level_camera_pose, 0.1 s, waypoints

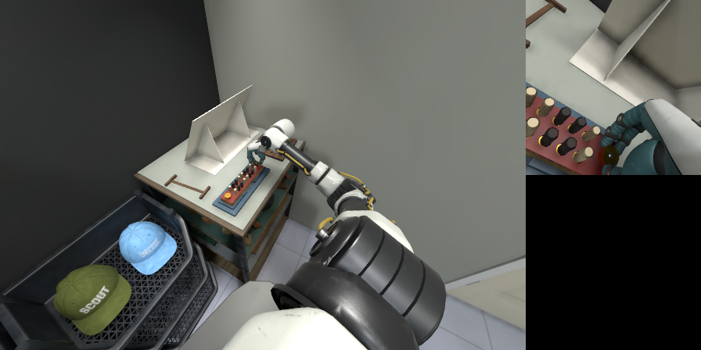R -23 539 596, 0 100 0, -83 0 56, 13, tips 10 32 124, 25 61 125, 5 61 125, -10 42 56, -22 42 51. Base. Head -46 45. Camera 603, 1 72 69, 100 -1 0
R494635399500600500417500556013t500500500i500500500m500500500r500500500l500500500 B500500500 E500500

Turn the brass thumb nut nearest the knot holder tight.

R494635399500600500418500557000t512531487i496483493m500485493r500501499l501499500 E505500
